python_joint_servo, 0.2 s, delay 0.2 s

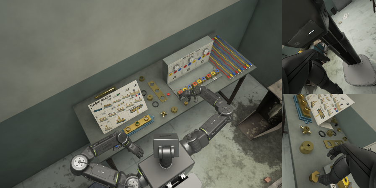R joints 49 86 -70 85 123 -43 -57, 458 -487 96, 1 1 -100, 82 57 1, 54, tips 13 6 104, 20 73 105, 5 73 105, -8 34 56, -18 33 50. L joints 116 44 -118 133 136 -62 -86, 263 99 220, 1 0 -100, 89 45 1, 78, tips 12 7 104, 18 -82 106, 4 -85 105, -10 -85 102, -24 -85 87. Torso joints 789. Base. Camera -189 192 1692, 48 -22 -85, -53 -85 -8
right.servo_j([0.859, 1.507, -1.219, 1.476, 2.145, -0.747, -0.987])
right.gripper.move(0.054)
right.move_thumb(0.013, 0.006, 0.104)
right.move_index(0.020, 0.073, 0.105)
right.move_middle(0.005, 0.073, 0.105)
right.move_ring(-0.008, 0.034, 0.056)
right.move_little(-0.018, 0.033, 0.050)
left.servo_j([2.024, 0.766, -2.067, 2.327, 2.377, -1.081, -1.499])
left.gripper.move(0.078)
left.move_thumb(0.012, 0.007, 0.104)
left.move_index(0.018, -0.082, 0.106)
left.move_middle(0.004, -0.085, 0.105)
left.move_ring(-0.010, -0.085, 0.102)
left.move_little(-0.024, -0.085, 0.087)
torso.move(0.789)
base.move(0.000, 0.000, 0.000)

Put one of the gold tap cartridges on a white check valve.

right.servo_j([0.839, 1.488, -1.225, 1.428, 2.167, -0.743, -1.038])
right.move_index(0.020, 0.072, 0.105)
right.move_ring(-0.008, 0.034, 0.055)
right.move_little(-0.017, 0.033, 0.050)
left.move_index(0.018, -0.085, 0.105)
left.move_little(-0.023, -0.085, 0.088)
